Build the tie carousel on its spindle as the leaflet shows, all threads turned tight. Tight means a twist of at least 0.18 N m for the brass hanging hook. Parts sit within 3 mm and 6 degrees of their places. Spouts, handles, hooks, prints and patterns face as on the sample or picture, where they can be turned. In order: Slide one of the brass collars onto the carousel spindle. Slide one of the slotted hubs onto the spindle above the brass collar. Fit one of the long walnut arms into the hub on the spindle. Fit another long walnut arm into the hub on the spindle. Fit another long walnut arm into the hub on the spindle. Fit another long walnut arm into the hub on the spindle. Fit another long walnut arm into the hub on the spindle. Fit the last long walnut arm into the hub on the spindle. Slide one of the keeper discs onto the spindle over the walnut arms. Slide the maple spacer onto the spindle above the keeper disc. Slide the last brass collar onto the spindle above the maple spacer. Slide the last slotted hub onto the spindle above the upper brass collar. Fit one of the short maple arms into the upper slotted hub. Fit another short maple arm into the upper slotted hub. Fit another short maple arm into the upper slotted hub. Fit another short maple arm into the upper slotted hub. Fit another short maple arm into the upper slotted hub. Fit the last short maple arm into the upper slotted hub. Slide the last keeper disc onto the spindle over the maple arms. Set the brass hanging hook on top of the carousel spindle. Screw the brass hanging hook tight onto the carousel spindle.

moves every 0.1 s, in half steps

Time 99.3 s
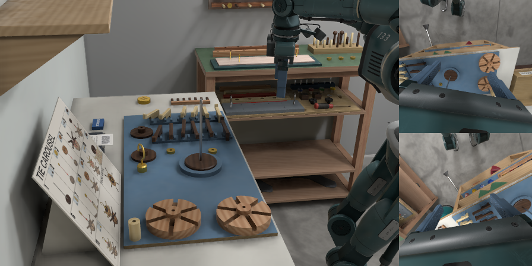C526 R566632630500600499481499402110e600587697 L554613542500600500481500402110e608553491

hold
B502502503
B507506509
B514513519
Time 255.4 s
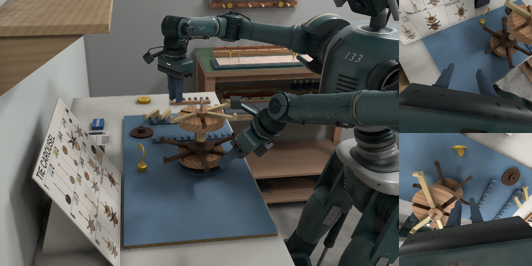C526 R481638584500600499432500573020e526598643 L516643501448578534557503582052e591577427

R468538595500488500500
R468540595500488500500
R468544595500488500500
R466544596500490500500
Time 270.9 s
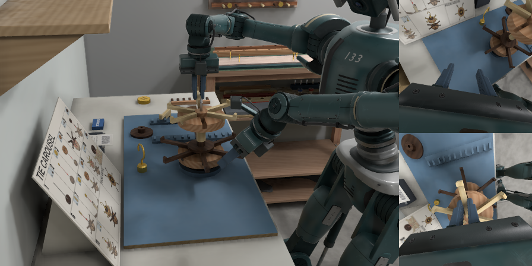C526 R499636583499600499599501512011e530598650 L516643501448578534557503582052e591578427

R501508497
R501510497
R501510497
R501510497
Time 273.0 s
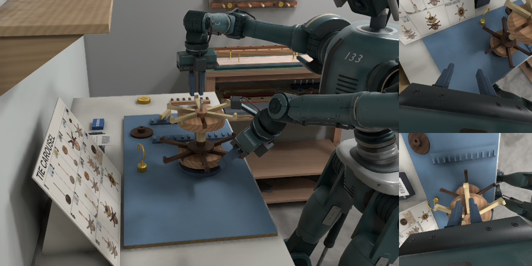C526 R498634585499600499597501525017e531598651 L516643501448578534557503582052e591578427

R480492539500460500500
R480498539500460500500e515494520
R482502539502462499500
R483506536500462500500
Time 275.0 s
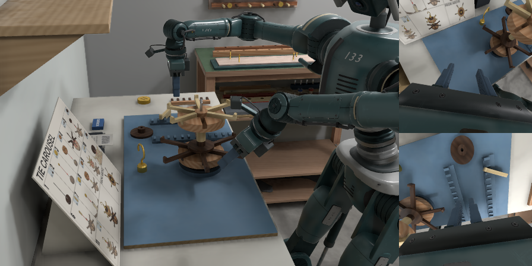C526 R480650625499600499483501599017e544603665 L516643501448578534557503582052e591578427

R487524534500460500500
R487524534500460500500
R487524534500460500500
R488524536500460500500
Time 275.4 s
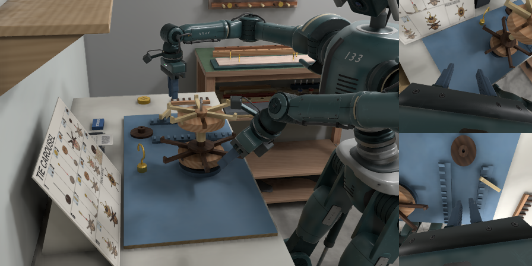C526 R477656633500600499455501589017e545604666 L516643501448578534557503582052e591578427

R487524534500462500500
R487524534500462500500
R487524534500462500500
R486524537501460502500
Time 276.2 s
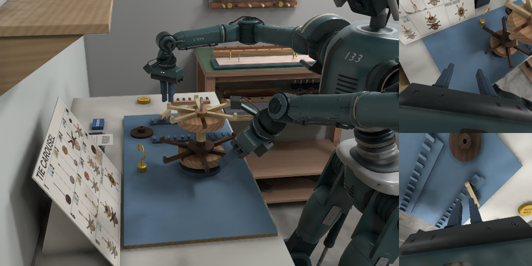C526 R471666648500600499413500550017e545606666 L516643501448578534557503582052e591578427

R487528534500462500500
R490536526500470500500
R493540518500480500500
R497526508
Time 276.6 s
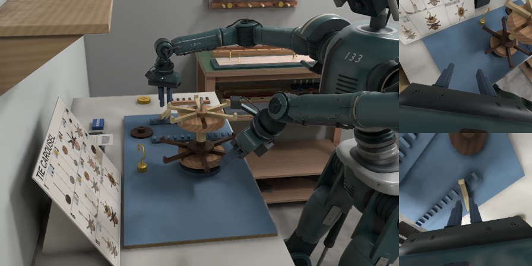C526 R469674653500600499406501533017e543608664 L516643501448578534557503582052e591578427

hold
R500500500501500502500
hold
R500500500
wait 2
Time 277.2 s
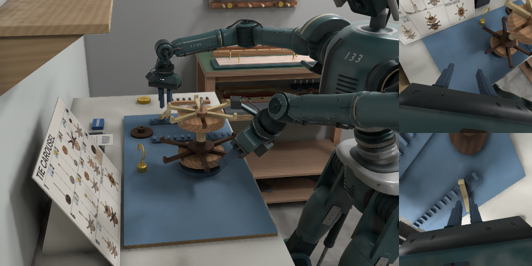C526 R469674653499600499405500533017e543609664 L516643501448578534557503582052e591578427

R501512502
R500526504
R499532503
R500530500
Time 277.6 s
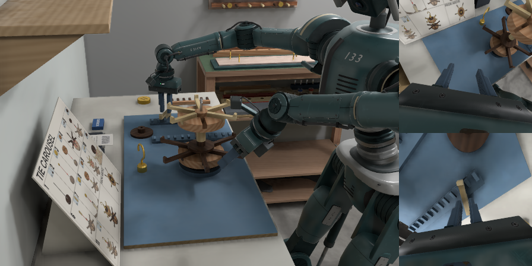C526 R469679653499600499405500533017e543610664 L516643501448578534557503582052e591578427

R502518499
hold
hold
R499500503501502502483
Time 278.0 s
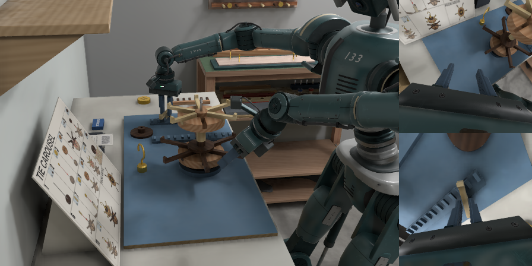C526 R469681653499600499406500533017e543611664 L516643501448578534557503582052e591578427

hold
R500500500500500500500
hold
hold
hold
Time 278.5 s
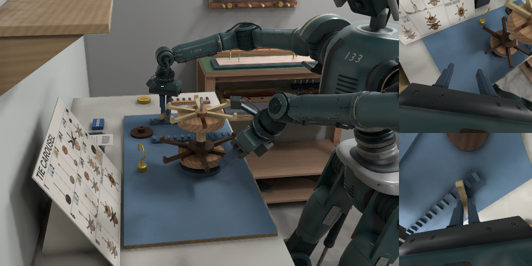C526 R469681653499600499406499533011e543611664 L516643501448578534557503582052e591578427

R500478500
R499454498
R501428487500498500500
R500416470500496500500
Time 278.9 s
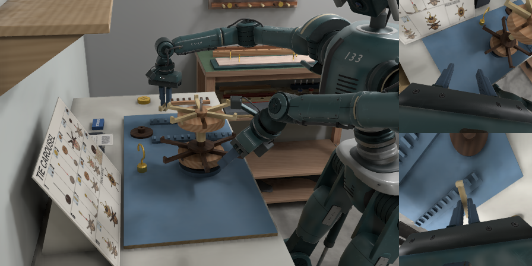C526 R469670651499600499405499532011e544608665 L516643501448578534557503582052e591578427

R499420444500494500500
R500436421500492500500
R501444408500490500500
R500446406499488498500
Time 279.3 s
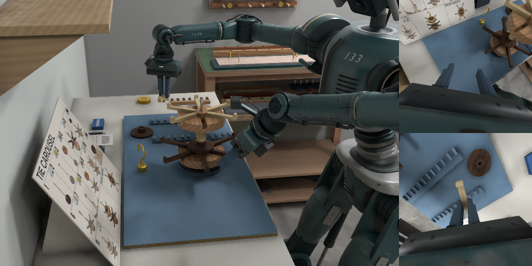C526 R470655635498600499403499526011e541604663 L516643501448578534557503582052e591578427

R501444408499488498500
R501444408500490500500
R500444406500490500500
R499446409500490500500e468478457
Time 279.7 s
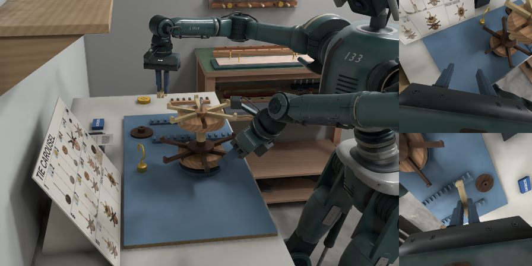C526 R470643615499600499402499518011e534601656 L516643501448578534557503582052e591578427

R499446409500490500500e466472454
R502446410500490500500
R503446407500488500500
R505448408500488500500
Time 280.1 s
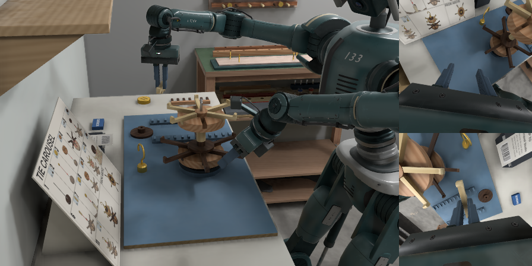C526 R471632595499600500400499510011e527596645 L516643501448578534557503582052e591578427

R512452405500488500500
R521460405500488500500e478470444
R534470404498488501500e487464456
R545480410498488501500
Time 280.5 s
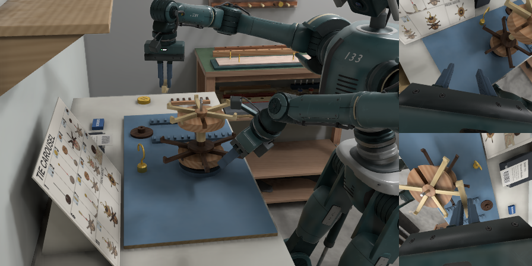C526 R476624575499600499400499501011e522589633 L516644501448578534557503582052e591578427

R562496418500488500500
R574510426500488500500
R582522433499488498500
R581526442499488498500
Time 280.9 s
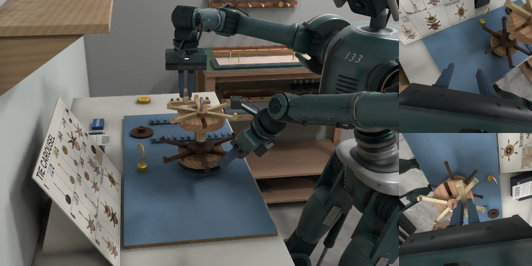C526 R490626561499600500400499493011e521589628 L516643501448578534557503582052e591578427

R574530450499490498500
R560532463500492500500
R535536480
R515538494
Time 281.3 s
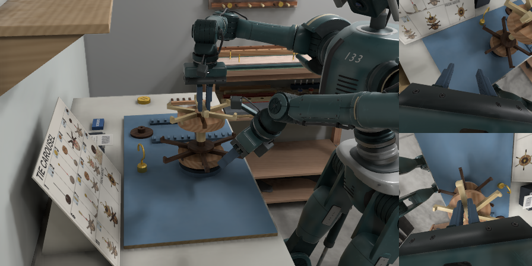C526 R503634553499600500401499487011e520592625 L516643501448578534557503582052e591578427

R503524501499500498500
hold
R500500500
hold
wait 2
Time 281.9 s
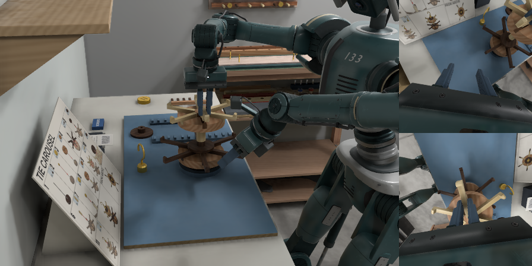C526 R503636553499600499401499487011e520594626 L516643501448578534557503582052e591578427

hold
R499502503
R500504504500498500500
R501508506
R500510504
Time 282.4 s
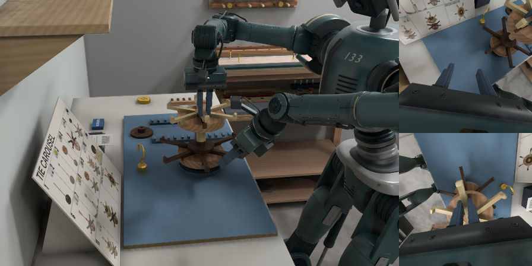C526 R503637554499600499401499487011e520594627 L516643501448578534557503582052e591578427

R499510503
R501510502
R501510502
R500512500
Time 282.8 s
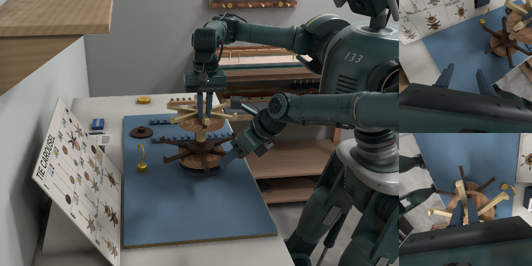C526 R503639554499600500401499487011e520595627 L516643501448578534557503582052e591578427

R500512500499498498500
R500510500
R501510502
R500510500
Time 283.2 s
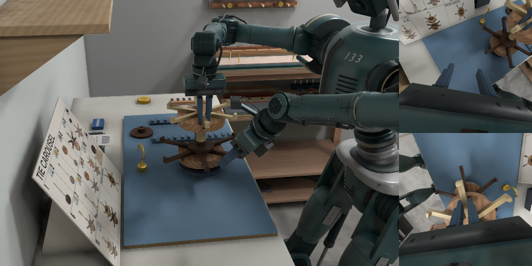C526 R503642554500600499401500486011e520596628 L516643501448578534557503582052e591578427

R500508500500500500510
R500502500500500500509
hold
R500500500
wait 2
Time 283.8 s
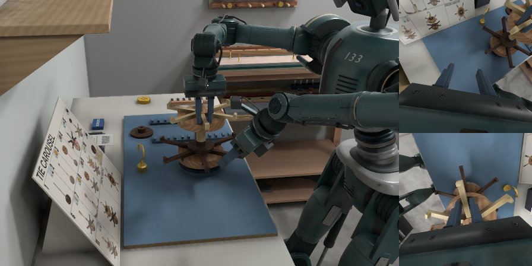C526 R503642554500600499401500486020e520597628 L516643501448578534557503582052e591578427

R500480500500500500528
R498460505
R491448530496506502500
R485452559491512500500
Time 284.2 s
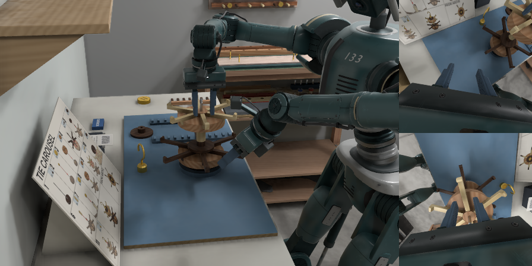C526 R502636557500600498401499487040e521594630 L516643501448578534557503582052e591578427

R477458582488516499500
R474468590487516499500
R471478592487518501500
R465490590487520501500e547504576
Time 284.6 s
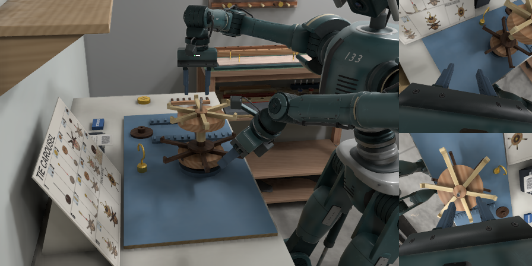C526 R497628575499599489400499500048e529594647 L516643501448578534557503582052e591578427

R457506587487520499500
R451522581486520502500
R445538573486520504500
R440548566486520504500
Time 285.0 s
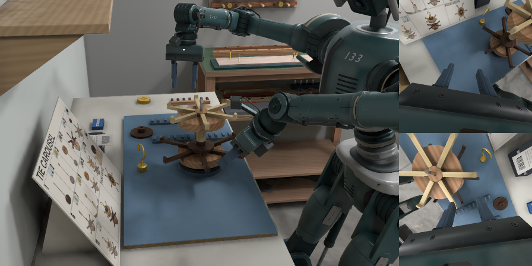C526 R487632592495598478401498515048e537598659 L516643501448578534557503582052e591578427

R438556558488520503500
R440562553488518503500
R440566548486518504500
R438568547487518506500
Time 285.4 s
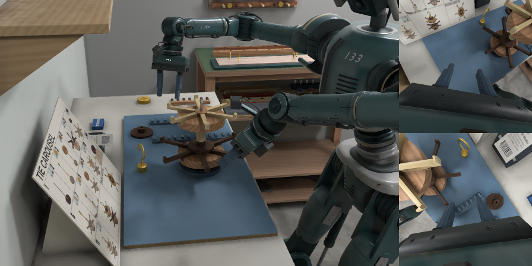C526 R475643603491595471404499527048e541603663 L516643501448578534557503582052e591578427

R437568545489518505500
R439566545489518505500
R439566545489518505500
R439568545489518505500
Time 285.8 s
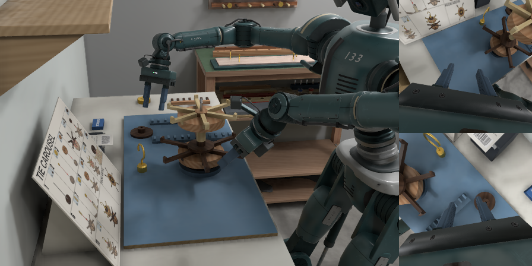C526 R460659614482592464409499541048e540608661 L516643501448578534557503582052e591578427

R442566541489516505500
R448562536489514505500
R465556524493510503500
R483544512496506502500
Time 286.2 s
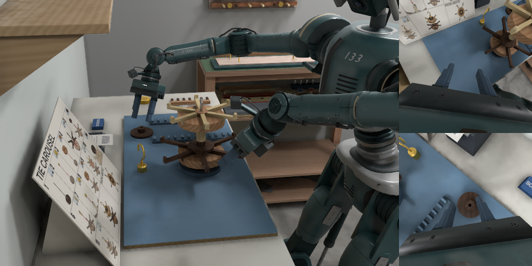C526 R449673622477588459414500550048e536615656 L516643501448578534557503582052e591578427

R493526503
hold
hold
hold
hold
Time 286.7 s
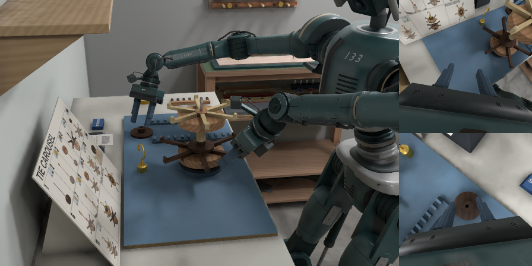C526 R448676622476588459414500551048e536616654 L516643501448578534557503582052e591578427

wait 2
R500512500
R501524502500502500500
R500530500
R502528499
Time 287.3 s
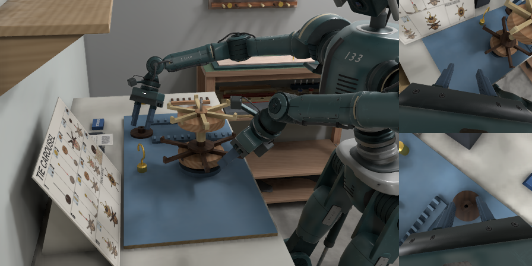C526 R449680623475588459415500552048e536618654 L516643501448578534557503582052e591578427

R500518500
hold
R500500500
R502500499503500501460
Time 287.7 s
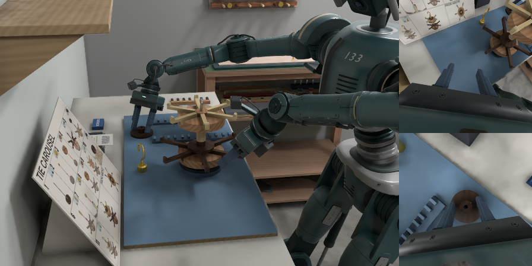C526 R448683622475588459415500552048e535619653 L516643501448578534557503582052e591578427

R500500500503500501460
R500500500500500500460
R500500500
hold
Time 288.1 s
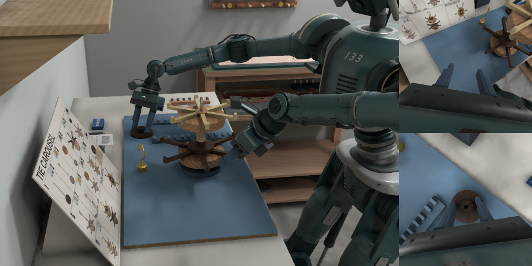C526 R449683622475588460415499552040e536619653 L516643501448578534557503582052e591578427

R500500500500500500460
hold
hold
hold
hold
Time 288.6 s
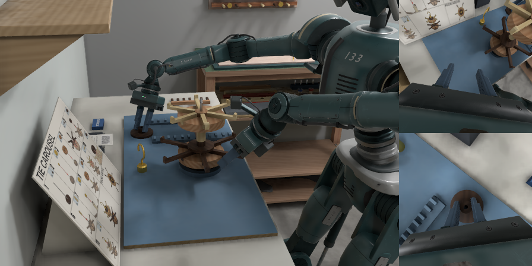C526 R449683622475588460414499552026e535619653 L516643501448578534557503582052e591578427

R500478500
R502454499
R509428490e508462523
R520414476
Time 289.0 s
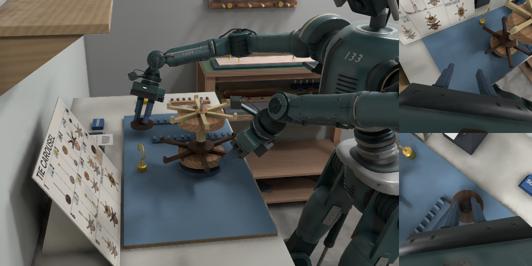C526 R449674622475588460415499552026e537615656 L516643501448578534557503582052e591578427

R535412460500498500500
R547422448499496498500
R551428442499496498500
R552428440500496500500
